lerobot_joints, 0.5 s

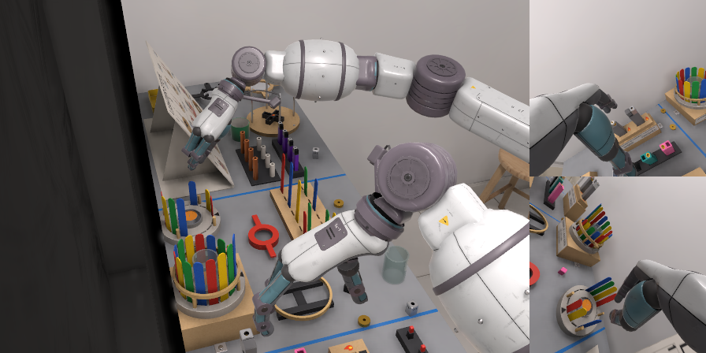R joints -33 119 70 48 139 -57 -80, 923 -670 170, 42 -9 -90, 63 75 22, 6, tips 22 39 153, 24 78 155, 9 53 91. L joints 139 16 -67 78 63 -100 55, 858 -54 331, 0 0 -100, -100 0 0, 119, tips 22 14 152, 30 -130 154, 6 -130 154. Torso joints 273. Base. Camera 1068 451 975, -21 -77 -61, -96 27 -1
{"right_j1.pos": -33.0, "right_j2.pos": 119.5, "right_j3.pos": 69.5, "right_j4.pos": 48.1, "right_j5.pos": 138.9, "right_j6.pos": -56.6, "right_j7.pos": -79.8, "right_grip.pos": 5, "right_thumb_x.pos": 21.7, "right_thumb_y.pos": 39.0, "right_thumb_z.pos": 152.8, "right_index_x.pos": 23.8, "right_index_y.pos": 77.7, "right_index_z.pos": 155.0, "right_middle_x.pos": 9.0, "right_middle_y.pos": 52.6, "right_middle_z.pos": 91.0, "left_j1.pos": 138.5, "left_j2.pos": 15.8, "left_j3.pos": -66.8, "left_j4.pos": 78.3, "left_j5.pos": 63.0, "left_j6.pos": -99.5, "left_j7.pos": 55.4, "left_grip.pos": 100, "left_thumb_x.pos": 21.5, "left_thumb_y.pos": 13.6, "left_thumb_z.pos": 151.9, "left_index_x.pos": 29.9, "left_index_y.pos": -129.6, "left_index_z.pos": 153.6, "left_middle_x.pos": 5.8, "left_middle_y.pos": -130.1, "left_middle_z.pos": 154.5, "t1.pos": 273.2, "forward.pos": 0.0, "left.pos": 0.0, "turn_left.pos": 0.0}

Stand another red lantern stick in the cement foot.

{"right_j1.pos": -19.7, "right_j2.pos": 109.8, "right_j3.pos": 60.7, "right_j4.pos": 72.3, "right_j5.pos": 121.7, "right_j6.pos": -50.2, "right_j7.pos": -40.1, "right_grip.pos": 5, "right_thumb_x.pos": 21.7, "right_thumb_y.pos": 39.3, "right_thumb_z.pos": 152.7, "right_index_x.pos": 23.8, "right_index_y.pos": 77.6, "right_index_z.pos": 155.0, "right_middle_x.pos": 8.0, "right_middle_y.pos": 54.2, "right_middle_z.pos": 93.3, "left_j1.pos": 138.5, "left_j2.pos": 15.8, "left_j3.pos": -66.8, "left_j4.pos": 78.3, "left_j5.pos": 63.0, "left_j6.pos": -99.5, "left_j7.pos": 55.4, "left_grip.pos": 100, "left_thumb_x.pos": 21.5, "left_thumb_y.pos": 13.6, "left_thumb_z.pos": 151.9, "left_index_x.pos": 29.9, "left_index_y.pos": -129.6, "left_index_z.pos": 153.6, "left_middle_x.pos": 5.8, "left_middle_y.pos": -130.1, "left_middle_z.pos": 154.5, "t1.pos": 273.1, "forward.pos": 0.0, "left.pos": 0.1, "turn_left.pos": 0.0}
